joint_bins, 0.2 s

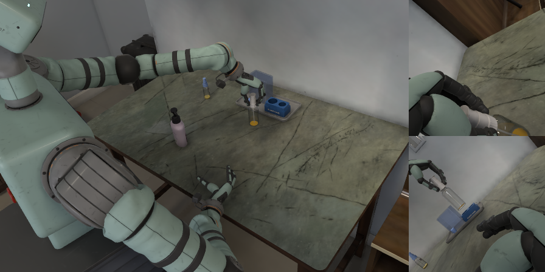R joints 25 33 -77 86 73 48 36, 397 -13 73, 28 96 2, 96 -28 -7, 81, tips 13 -10 103, 18 89 104, 3 90 105. L joints 66 24 -48 58 77 -65 17, 636 56 185, 0 0 -100, -78 62 0, 15, tips 13 -23 105, 18 -51 105, 3 -51 105. Torso joints 304. Base. Camera -11 -693 887, 39 66 -64, 79 -60 -14

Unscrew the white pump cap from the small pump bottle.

128 128 128 128 128 128 128 255 128 128 128 128 128 128 128 128 128 125 130 131 131 140 126 107 1 128 128 128 128 128 128 128 128 128 128 128 128 128
